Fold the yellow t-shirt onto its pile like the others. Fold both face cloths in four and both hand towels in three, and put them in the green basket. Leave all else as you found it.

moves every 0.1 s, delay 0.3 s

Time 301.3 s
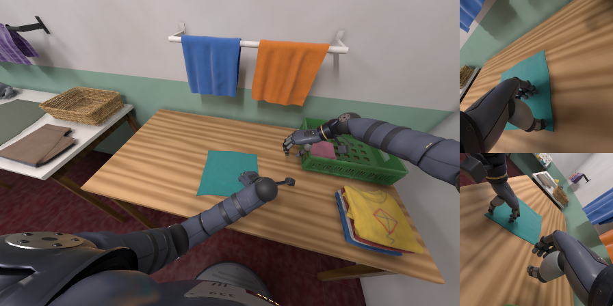C548 R567624362491599509403490521028t515525625i521568625m504568625r487569621l472572609e613554284 L527651332500600502525502403059t513486625i521413626m504410625r488412622l472410609e463628276 E514548

L513503489t502503499e504494511
L519503485m500502500r500502500l500501500e509492513
L521503484t502502500i500502500m500502500r500503500l500502500e512492512
L517502487m500502500l500503500e510493510
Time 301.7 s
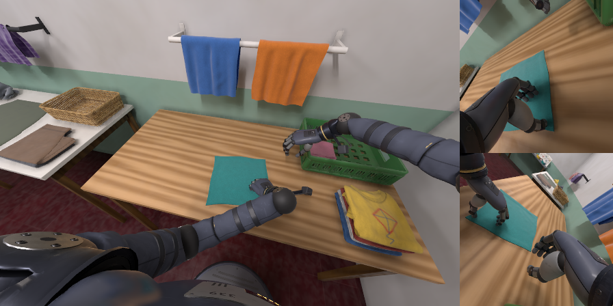C548 R567624362491599509403490521028t515525625i521568625m504568625r487569621l472572609e613555283 L536651325500600502526502403058t513488625i521415626m504415625r488419622l472417609e468626277 E514548

L511502492m500502500r500502500
L505503497i500502500m500502500r500502500
Ll500501500
hold
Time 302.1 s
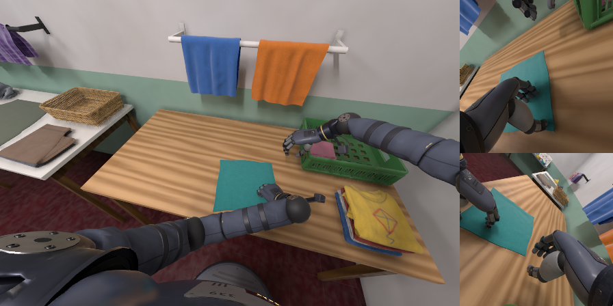C548 R567624362491599509403489521028t515525625i521568625m504568625r487569621l472572609e613555284 L543651320500600503526503403057t514488624i521416626m504416625r488422622l472420609e472623281 E514548

Lt501501500l500501500
R500501501500499500500 L499498500500501501500e498497508
R498503502 L497489502500504501500t501502500i500499500m500499500r500496500l501498501e494493518
R495506502499499500500 L494482506500507500500t501498500i500500499m500501500r500499500l500499500e488491524
R493507503499498499500 L489481510500511500500t501492500i500503500m500502500e481490528
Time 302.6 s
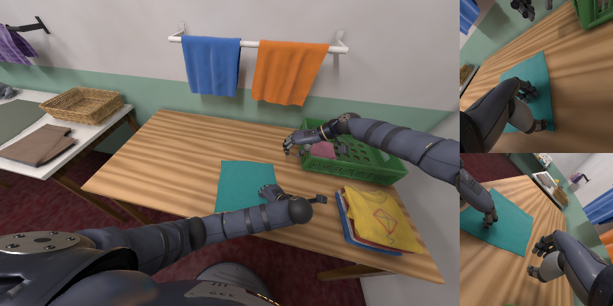C548 R567624362491599509403490521028t515525625i521568625m504568625r487569621l472572609e612555284 L543651320500600502525502403056t514488624i521417626m504417625r488423622l472421609e472622283 E514548

R492507503500498499500 L486484512500515501500t500497500i500502500r500501500l500499500e475490527
R493506502 L485489513500516501500t500498500i500502500r500503500l500502500e473492522
R493505502500498500500 L485493513500516500500t500494499i500504499m500503499r500501500l500501500
R494505502500498499500 L485494513500517500500t500499500i500501500m500501500l500500499
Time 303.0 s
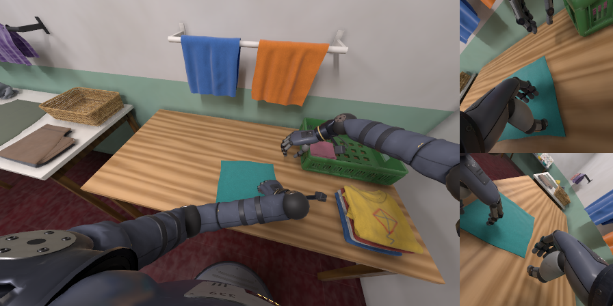C548 R565626363492599508402490518028t515525625i521568625m504568625r487569621l472572609e609556286 L540644323499600503512503401051t515485625i521419625m504419625r488422622l472420609e464618294 E514548

R494505502500499499500 L484494515500517501500t500495499i500502500m500502500l500499500
R494505502 L482495515500517501500t500501500i500500501m500499500l500501500
R495504501500499500500 L482496516501517500500t500496500i500503500m500501500r500501500
R495504501500498499500 L482496516501516500500t500501500m500502500
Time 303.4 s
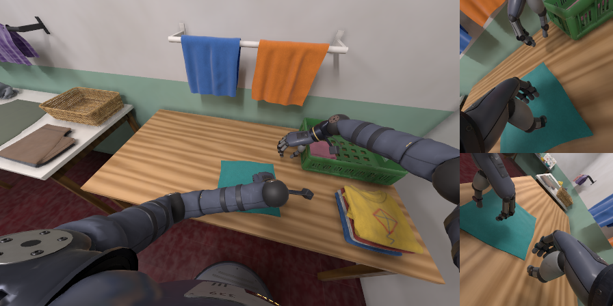C548 R562629364492599508402491516028t515525625i521568625m504568625r487569621l472572609e607558288 L533641328499600503486503401046t515482624i521421625m504421625r488423622l472420609e450615300 E514548

R495504502 L482497516500516500500t500500501i500503499m500504500r500502500l500502500
R495504502500499499500 L482498517500517500500t499500500i500501500m500499500r500502500
R495504501 L482498517500517500500t500494499i500503500m500499500r500503500l500502500e468483509
R494505501500499500500 L483498517501516500500t500499499i500499500m500500501r500502500
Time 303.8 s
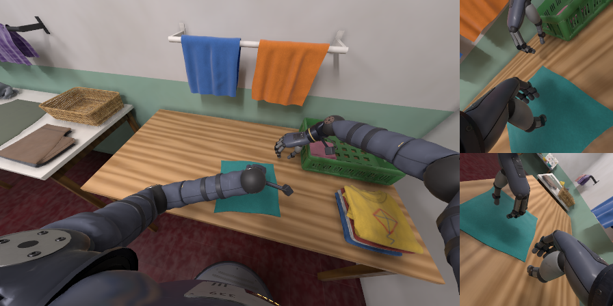C548 R560631365493599508401492514028t515525625i521568625m504568625r487569621l472572609e605559290 L525639335499600504461504408042t515480624i521424625m504422625r488423622l472422609e436611304 E514548

R494505502500499500500 L483499516501516501500t500497500i500501500m500503500r500502500l500502500
R494505502500498499500 L483500517500517501500t500502501i500502500m500502500
R494505502 L483500517500517500500i500500501r500501500l500502500
R493506502500499499500 L482501517501516500500t500496500i500502500m500502500r500501500
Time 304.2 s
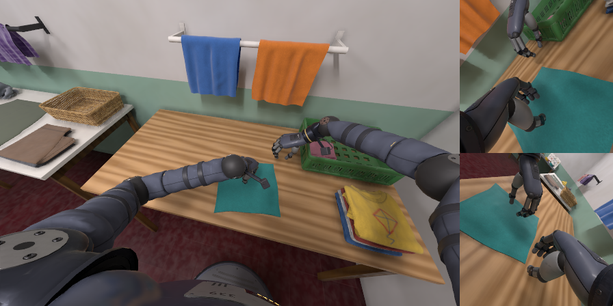C548 R557633365494600507401493513028t515525625i521568625m504568625r487569621l472572609e602560291 L517638343499600505439504421038t515478624i521425625m504423626r488426622l472424609e423604307 E514548

R493505502500499499500 L481502518501516500500t500499500i500502500r500501500
R493505502500499499500 L481502518500517500500t500498500m500501500r500501500l500501500
R492505503500498499500 L481503518500517500500t500494499i500504500m500502500r500501500l500501500
R492505503 L482503519501516500500t500499500i500501500m500501500r500501500
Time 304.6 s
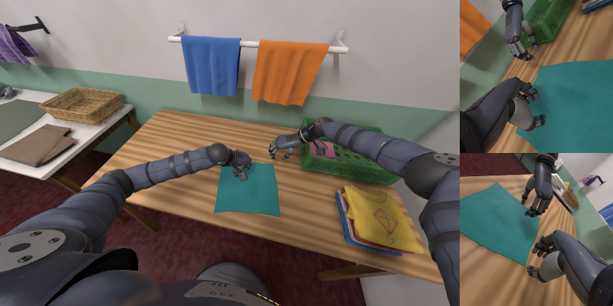C548 R555635366495600507401494510028t515525625i521568625m504568625r487569621l472572609e599562293 L509639350500600506421504439035t515477624i521427625m504425625r488428622l472426609e413597308 E514548

R492506502500499500500 L482504519501516500500t500496499i500502499m500502499r500502500l500501500
R493507502500498499500 L483505519500517500500t500503500i501500500m500504500r500501500l500501500
R493508502 L485506519501517500500t500501500m500499500r500501500l500502500
R493509502500499499500 L487507519501517500500t500497500i500502500m500499500r500501500
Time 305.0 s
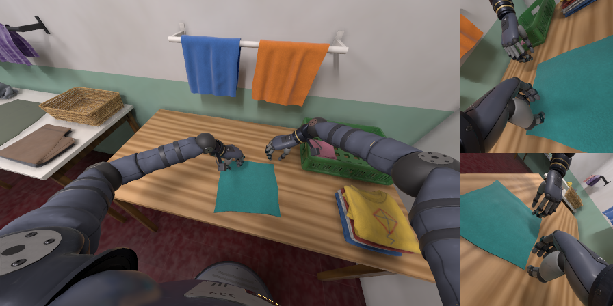C548 R551638368496600507400495508028t515525625i521568625m504568625r487569621l472572609e595564295 L501640359501600507408504461030t515473624i521430625m504427625r488429622l472427609e408591309 E514548

R493512502500499499500 L490509518501517501500t500500501i500501500m500502500
R493516503500498500500 L493513518501516501500t500499500i500501500m500502500
R495518503 L495516515500513500500t500502500
R497518501 L497517511500509500500t500502500m500502500
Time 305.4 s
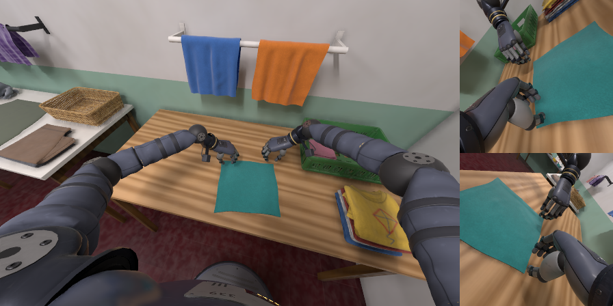C548 R548642368497600507400497506028t515525625i521568625m504568625r487569621l472572609e591566297 L494643367503600507401504486028t515472624i521431625m504427625r488430622l472429609e411589312 E514548

R498513500 L499514506501506500500
R499506500
hold
hold
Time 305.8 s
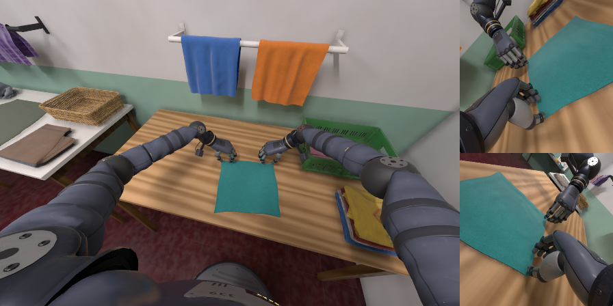C548 R546649369497600506400496505028t515525625i521568625m504568625r487569621l472572609e585572297 L493650373504600507400504504028t515474624i521432625m504431625r488431622l472429609e418592314 E514548

hold
L501501500
R500502500 L505502500
R500503500 L506503500
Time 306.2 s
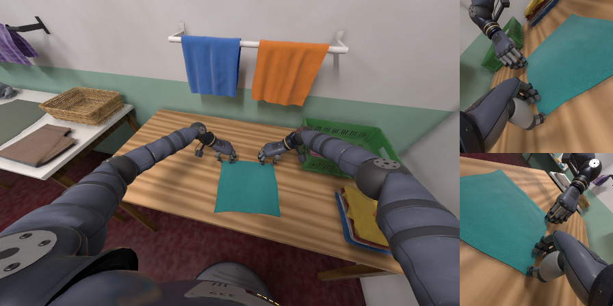C548 R546650369497600507400496505028t515525625i521568625m504568625r487569621l472572609e585572298 L493651373504600508400504505028t515475624i521432625m504432625r488431622l472429609e418592314 E514548

R500503500 L503503500
R500503500 L501504500
R500503500 L500504500
R500503501t500503499r500494500l500494500 L500504500t500498500r500506500l500506500
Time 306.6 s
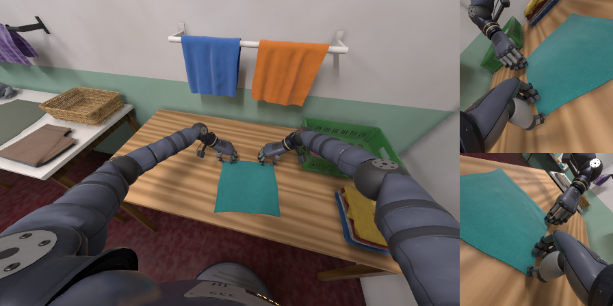C548 R546651369497600507400496505028t515525625i521568625m504568625r487569621l472572609e584573298 L494651373504600508400504505028t515475624i521432625m504432625r488431622l472429609e419592314 E514548

R499504501t501509498i500496499m500498499 L501504500t501492499i499503500m500501500
R498503501t501515496i500493498m500496499 L502504500t501486497i499506499m500503500
R497503501500499500500t501515496i500493498 L503504500t502484496i500508498m500504499
Ri500495499m500497499r500499500l500499500 Lt501488497i500507498m500504499r500502500l500502500
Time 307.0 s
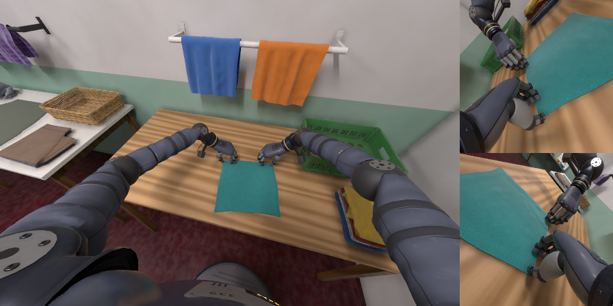C548 R546652370497600507400496505024t515528624i521567625m504568625r487565621l472567609e583574298 L495652374504600508400504505027t515474624i521433625m504432625r488435622l472433609e420592315 E514548

R498502500m500498500r500499500l500498500 L502503500m500503499r500502500l500503500
R498502500t500503500i500497500m500498500r500498500 L502503500t500496499i500504500m500503500r500503500
R497502500l500498500 L502503500l500502500
R497503500t500504499i500497500m500498500r500498500l500498500 L502503500t500496499i500503500m500502500r500502500l500502500
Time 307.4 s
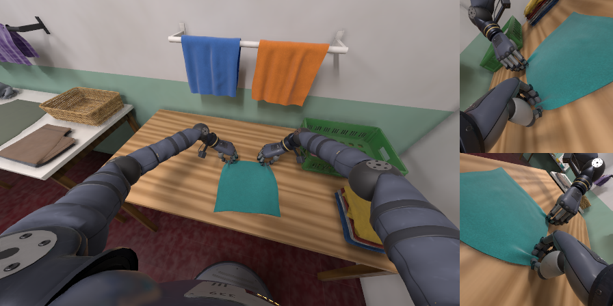C548 R545652370497600507400496504006t516542620i521561623m504564624r487563621l472565609e582574298 L496652374504600508400504505005t516459621i521440623m504437624r488438622l472436609e420593315 E514548

Rt500505499i500496500m500498500r500498500l500497500 L502504500t500495499i500503500m500502500r500502500l500503500
R498503500m500498500r500498500 L502504500t500494498i500503499m500502500r500502500
Rm500497500r500498500l501498500 Li500504499r500502500
R499504501t501507498i500496499r500497500l501498500 Lt500493498m500502500r500502500l501501500
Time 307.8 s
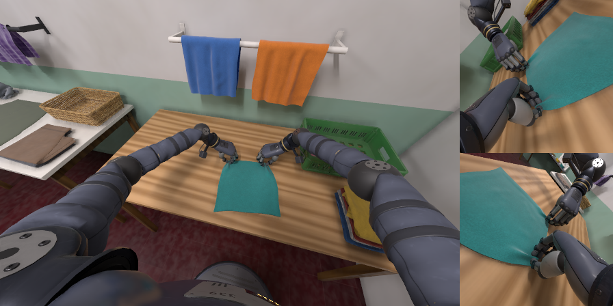C548 R544652370497600507400496504004t516541621i521559624m504562624r487560621l472562609e581574299 L497652374504600508400504505003t516460621i521442624m504440624r488441622l472439609e421593315 E514548

Ri500495498m500497499
Rt500508497m500497499l500498500 Ll500501500
Rr500499500 Lt500492498i500505499r500501500l500501500
Ri499495499 Lm500502500l500501500
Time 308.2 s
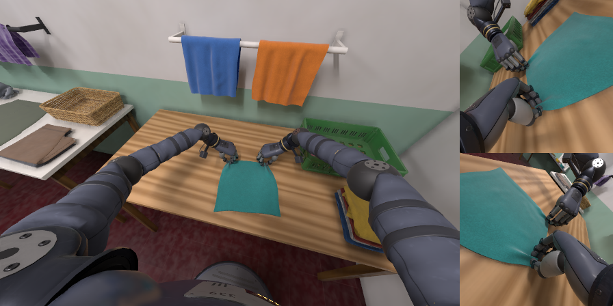C548 R543652370497600507400496504003t516541622i521559624m504560624r487557621l473559609e581575299 L497652374504600508400504505002t516459622i521442624m504441624r488443622l473441609e421593315 E514548

R500501499501500499500 L501501499r500501500l500501500
R500493498503501499500 L500494498502500500500t500492497i499506498r500502500l500502500
R500484496506501499500i500494498 L500485496506500500500t500491497i499507498m500503499
R500474492509501499500r500499500 L500475492509500500500
R499470487511501499500 L499471487511501500500r500501500l500501500
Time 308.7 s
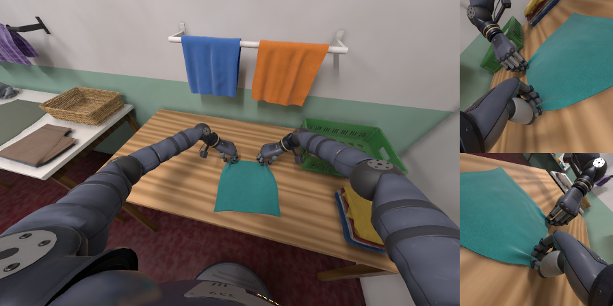C548 R543651369497600509400497504002t516541622i521559625m504559624r487556621l473558609e585572297 L497651373504600509400504505002t516459622i521442625m504442624r488445622l472443609e420592314 E514548

R499472484514500500500 L498473485513501499500i500508497
R499477483515500499500 L498478483515500499500t501490496r500501500l500501500
R498480481516500499500 L499481481516500499500
R498483477516500499500 L499483478516500499500
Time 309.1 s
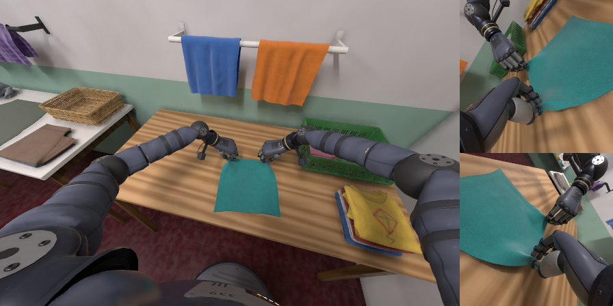C548 R543639365499596526400498505002t516541622i521559625m504559624r487555621l473558609e602561292 L497639369505597526400503507001t516459623i521442625m504443624r488446622l472444609e410589312 E514548

R498487474516500499500 L498487475516500499500
R496490472516499499500 L498491472516500498500
R494493469516499500500e489449502 L497493470516500498500
R496495468516499500500e487458503 L497495469517500499500
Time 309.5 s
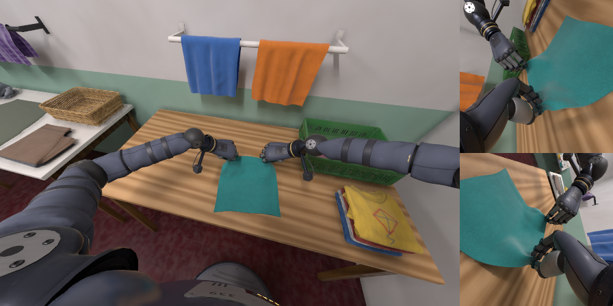C548 R543631357501587550400498505002t516541622i521559625m504559624r487555621l473558609e612548284 L496632360505587549400502507001t516459622i521442625m504443624r488447622l472445609e399588305 E514548

R500497469516500499500e501486495 L497497468517500499500
R500501469516501498500e515509489 L498500468516500499500
R501505469516501498500e518523488 L499503470516500499500i499508498
R499508471516500498500e519533487 L499507472517500499500
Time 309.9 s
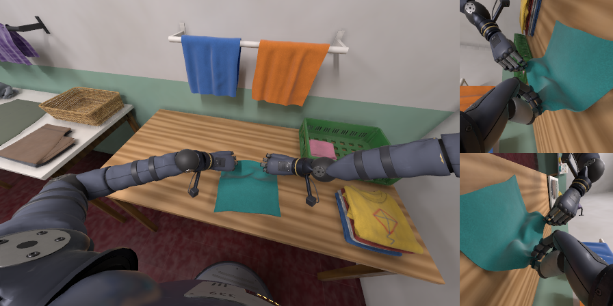C548 R542628343500572570400497503002t516542622i521559625m504559624r487555621l473558609e611533283 L496629347507572569400503508001t516459623i521442625m504443624r488447622l472445609e393593294 E514548

R497512473517499498500e520542485 L498511473517500499500
R497514474517499499500e518549481 L497513475517500499500i500508497m500503499r500501500e499511477
R499515475517500499500e515550480 L498515476518500499500l500501500e500522456
R500515478517500499500e510548480 L499514478518500499500e504529440
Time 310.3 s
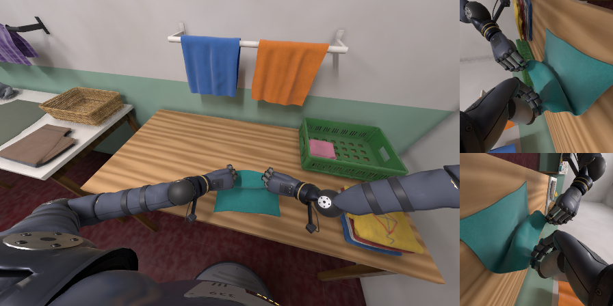C548 R541631331502552585400498503002t516542622i521559625m504559624r487555621l473558609e619547277 L495631334508553584400503508001t516459623i520442625m504443624r488447622l472445609e389602279 E514548

R498515479517500499500e505545481 L497516479517499500500
R498516481516500498500e502541482 L498514483517500499500
R499515485513500499500e499535484 L499514486515500499500e515517443
R500514488512500499500e498529487 L499514488513499500500e516513452
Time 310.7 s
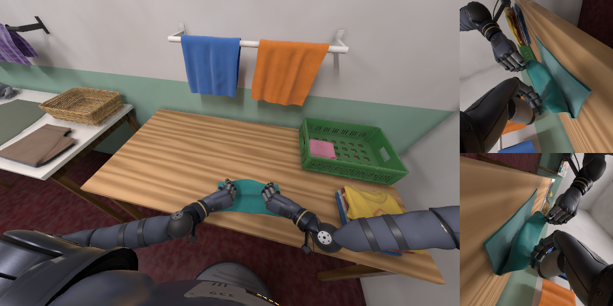C548 R540636321502529596400498503002t516542622i521559625m504559624r487555621l473558609e623568269 L494636325509529595400502508001t516459623i521443625m504444624r488448622l472446609e390611258 E514548

R499514488512500499500e495529488 L498516488512499501500e510506473
R498517488514499499500e493531487 L498518488514500500500
R498518488514499499500e491531487 L499518488514500499500
R499515491510500499500e492524489 L500513491512501499500
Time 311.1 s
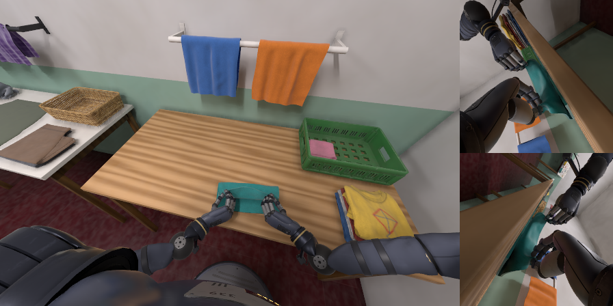C548 R540642315503509600400499503002t515542622i521559625m504559624r487555621l473558609e622582262 L493642319508510599400500508001t516459623i521443625m504444624r488448622l472446609e396616239 E514548

R500510494507500499500e494515493 L501508493508501499500
R500505497
L500501499
hold
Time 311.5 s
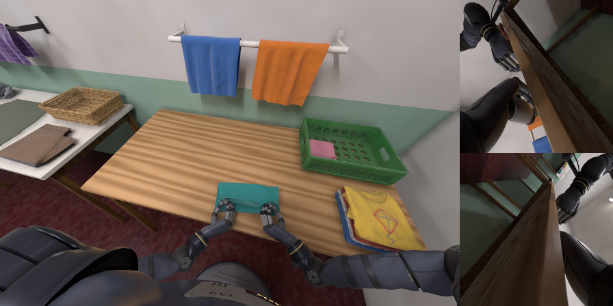C548 R540647311502492600400500502002t515542622i521559625m504559624r487555621l473558609e619592257 L494648314509493599400500509001t516459623i521443625m504444624r488448622l472446609e396616244 E514548

hold
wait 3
R501500498 L499500499
R502500497e502503492 L497500498
R502500497t501503499i500498499m500501500r500503500l500502500e503503489 L497500498t500495498i500504498m500498500r500496500l500496500
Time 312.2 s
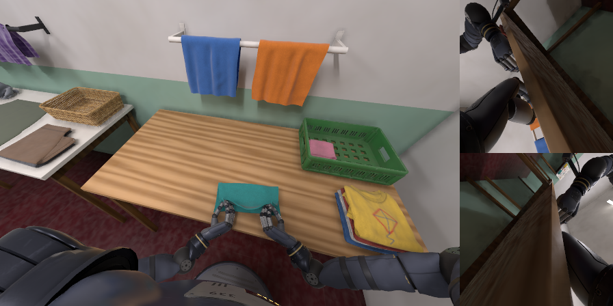C548 R540648311502492600400500502002t515542622i521559625m504559624r487555621l473558609e619593257 L494648314509492599400500509001t516459623i521443625m504444624r488448622l472446609e396616244 E514548

R503499498t500493501i500504500m500505500r500508500l500508500e503502491 L497500500t499506501i500496500m500493501r500491500l499493500
Rt500486503i500508501m500508501r500510500l500508500 Lt499514501i500491500m500489501r500487500l500490500
Rt499484503i500508501r500509500l500509500 Lt499515502i500490501r500488500l500489500
Rt499490502 L500499500t500510501r500493500l500491500
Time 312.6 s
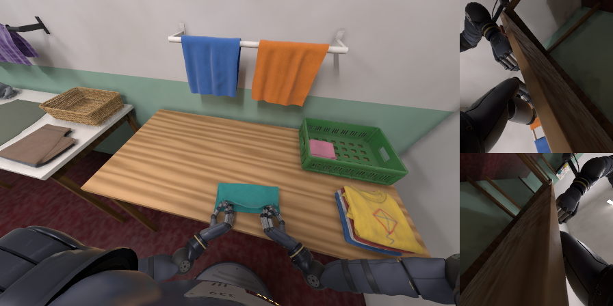C548 R541648310502492600400500502005t516541622i521560624m504561624r487559621l473561609e621593254 L492648314509492599400500509003t516460623i521442625m504442624r488444621l472442609e395616244 E514548

Rt500496500 Li500498500l500495500
Lt500501500
hold
hold
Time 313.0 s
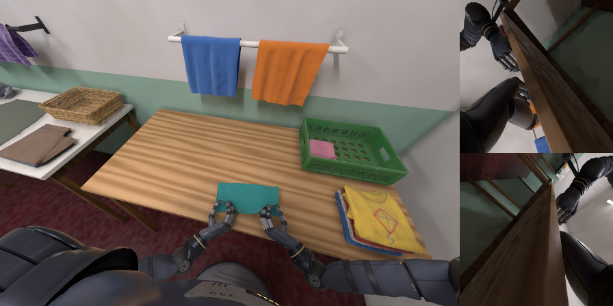C548 R541648310502492600400500502026t515526625i521567625m504567625r487567621l473570609e621593254 L492648314509492599400500509026t515474624i521433625m504433625r488432622l472431609e395615244 E514548

R500500497 L500500497
R500500494e501504491 L499499493
R499499490e503505485 L499499490
R499498486 L499498487
R500498485 L499498486
R500498487 L498499487
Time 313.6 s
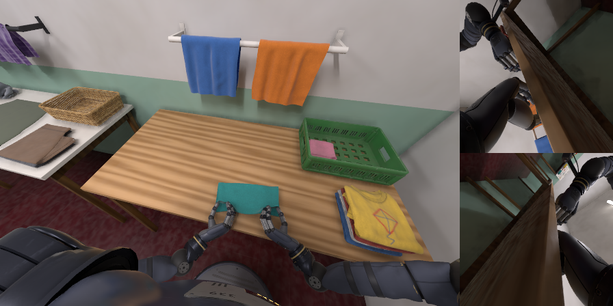C548 R541648308502492600400500502027t515526624i521567625m504567625r487568621l472570609e622594250 L492648312509492599400500509026t515474624i521433625m504433625r488432622l472430609e395615243 E514548

R499499490 L499499490
R499500494 L499499493
R500500497
L500500499
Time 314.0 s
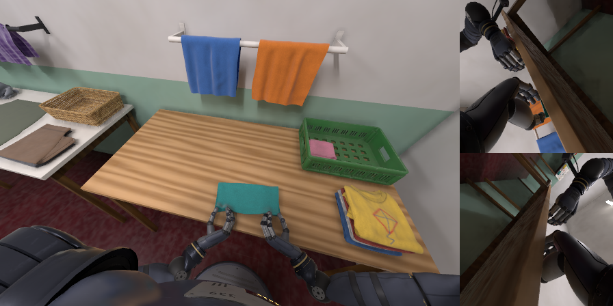C548 R541647302502492600400500502027t515526624i521567625m504567625r487568621l472570609e623594247 L491647306509492599400500509026t515474624i521433625m504433625r488432622l472430609e394614240 E514548

hold
hold
R502496502497501501500 L500496503497499501500i500499500m500499500r500499500l500499500
R504492504494501501500r500501500 L501490507493499501500t500502500i500497500m500497500r500497500l500497500
R506488507491500501500 L502485510488500501500e500497484
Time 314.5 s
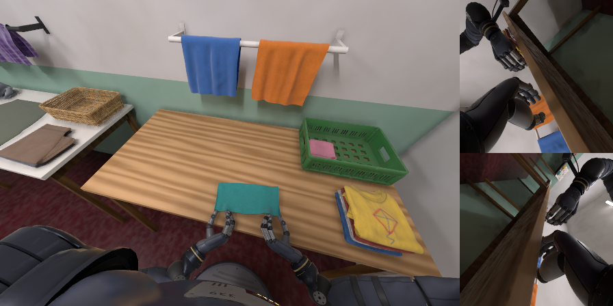C548 R541647301502492600400500502027t515526624i521567625m504567625r487568621l472570609e623594246 L491647305509492599400500509026t515474624i521433625m504433625r488432622l472430609e393614240 E514548

R507485509488500501500m500501500l500501500 L502482512485500501500t500504500i500496500m500496500r500496500l500496500e504498475
R508486509488501501500 L502483511486499501500e509501474
R507488508489500501500 L502483510489499500500e505502491
R506489508489500501500i500501500 L503484509489500500500t500503500i500498500m500497500r500498500l500497500e495500518
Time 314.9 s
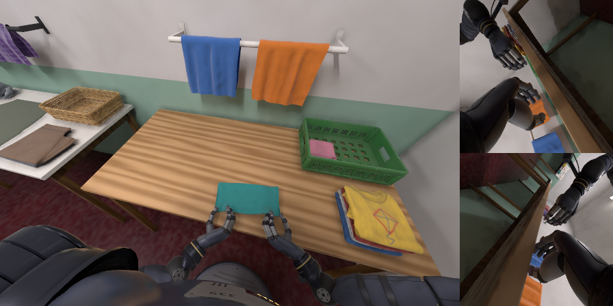C548 R543643303503503600400499503027t515526624i521568625m504567625r487568621l473570609e628587245 L492643308508506599400500508031t515476624i521430625m504430625r488430622l472428609e394612232 E514548

R507489510488501501500 L503487511486500500500m500498500r500498500
R508489512487501501500 L503491511484499501500t500504500i500497500m500497500r500497500l500497500
R508490512488500501500 L503494509484498501500m500498500
R509491511489501501500 L504496508485496499500t500503500i500496500m500497500r500496500l500497500
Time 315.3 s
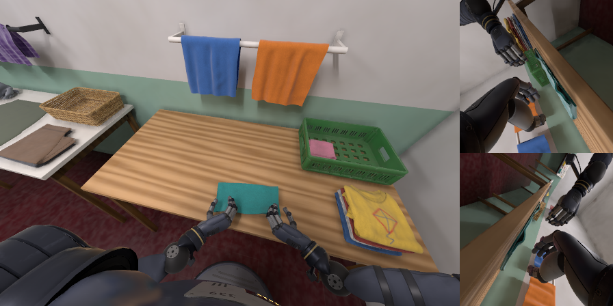C548 R546639307504521598400499504027t515526624i521568625m504568625r487568621l472571609e632579243 L493636313507524597400501507037t515479624i521427625m504427625r488426622l472424609e392613239 E514548

R509492511490501501500 L505497508486493498500t500502500
R509493512491501502500 L506497507487491497500t500503500i500496500m500496500r500496500l501496500
R510494513492502502500 L507497507487491497500r500498500
R510494513492502501500 L507498508487490497500t500504500i500497500m500496500r500497500l500497500
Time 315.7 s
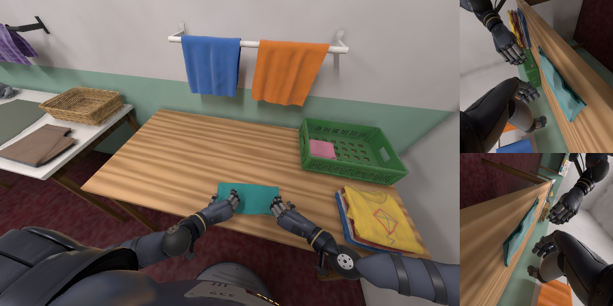C548 R550635312505538592400499506027t515526624i521568625m504568625r487568621l472571609e634571242 L494634317503546589400503502044t515483624i521423625m504424625r488423622l472421609e394614253 E514548

R510494513491501501500 L508498508488490497500m500498500l500498500
R510494513491502501500 L509498507488491497500t500504500i500497500m500497500r500497500l500497500
R510495513492502501500 L510497506487491497500
R509495513492501501500 L510498506487490497500t501504500i500496500m500497500r500496500l500497500
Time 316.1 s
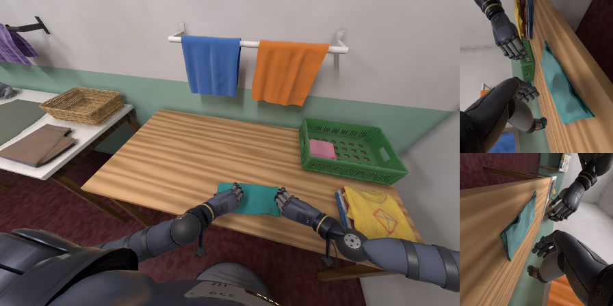C548 R554633317505550586400498508028t515526624i521568625m504568625r487569621l472571609e635565243 L497634320493562578401507486052t515486624i521420625m504419625r488419622l473417609e404621257 E514548

R509496514491501501500 L510498506488490497500r500497500
R508496514491502501500 L509498506488491497500t500503500i500497500m500496500r500496500l500497500
R508497514491502501500 L509498505487491497500t500502500m500497500r500498500l500499500
R508497514491502501500 L509499504487490497500t500503500i500497500m500497500r500497500l500498500
